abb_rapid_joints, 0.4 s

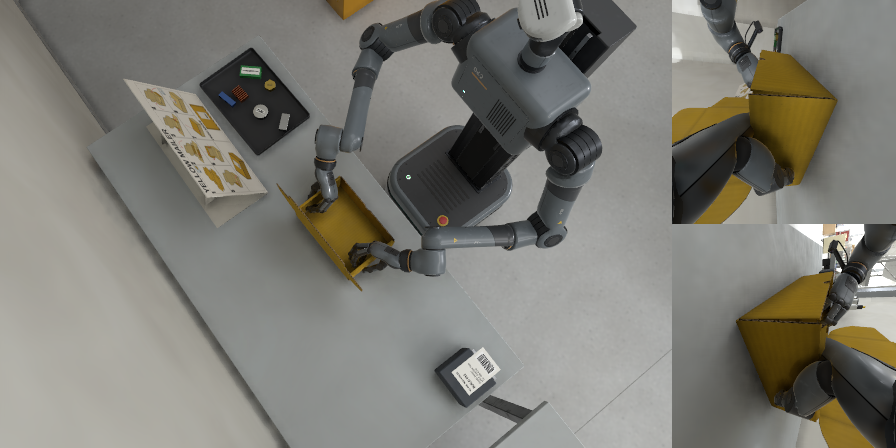R joints 17 39 -34 108 44 -44 -66, 615 -122 31, 73 -5 -68, 0 100 -8, 3, tips 13 34 123, 24 54 123, 6 54 123, -13 53 120. L joints 6 28 -22 110 47 -41 -72, 602 123 36, 74 -4 -67, -10 98 -17, 20, tips 15 -34 123, 24 -55 125, 6 -88 124, -14 -67 121. Torso joints 615. Base. Camera 792 248 1511, -13 -18 -97, -81 58 0
T_ROB_R: MoveAbsJ [17.5,38.9,-33.7,107.8,43.9,-43.8,-66.2], vmax, fine, tool0;
T_ROB_R: g_MoveTo 3.0;
T_ROB_R: Set_thumb [13.4,34.4,123.0];
T_ROB_R: Set_index [24.1,53.9,123.1];
T_ROB_R: Set_middle [5.6,54.0,122.7];
T_ROB_R: Set_ring [-13.2,53.5,120.1];
T_ROB_L: MoveAbsJ [6.4,28.5,-21.8,110.5,47.1,-41.1,-72.1], vmax, fine, tool0;
T_ROB_L: g_MoveTo 20.4;
T_ROB_L: Set_thumb [14.8,-34.3,122.8];
T_ROB_L: Set_index [24.2,-54.6,124.6];
T_ROB_L: Set_middle [5.6,-87.7,124.3];
T_ROB_L: Set_ring [-14.4,-67.3,121.1];
Set_torso [614.7];
Set_base [0.0,0.0,0.0];

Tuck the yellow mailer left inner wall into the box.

T_ROB_R: MoveAbsJ [16.9,38.9,-34.2,107.0,44.4,-41.8,-68.0], vmax, fine, tool0;
T_ROB_R: g_MoveTo 0.0;
T_ROB_R: Set_thumb [21.4,71.4,104.1];
T_ROB_R: Set_index [22.7,35.9,114.0];
T_ROB_R: Set_middle [5.6,46.1,118.9];
T_ROB_R: Set_ring [-13.2,49.4,118.3];
T_ROB_L: MoveAbsJ [6.4,28.8,-22.5,108.6,49.2,-39.0,-75.1], vmax, fine, tool0;
T_ROB_L: g_MoveTo 5.4;
T_ROB_L: Set_thumb [18.1,-43.2,119.8];
T_ROB_L: Set_index [23.2,-47.6,121.6];
T_ROB_L: Set_middle [5.6,-87.5,124.3];
T_ROB_L: Set_ring [-14.6,-67.2,121.1];
Set_torso [613.3];
